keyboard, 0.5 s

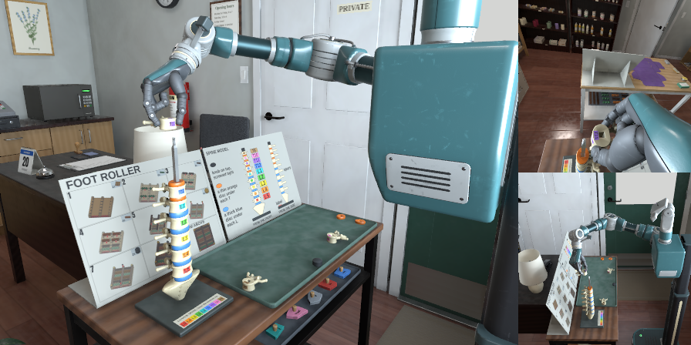R -189 97 763, 19 90 -39, -89 -1 -46, 17, tips 15 25 124, 15 69 125, 6 45 62, -10 42 56, -22 42 51. Base. Camera 522, 0 27 96, 100 1 0

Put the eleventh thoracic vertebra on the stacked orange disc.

> d12 f11 s18 e2 x15
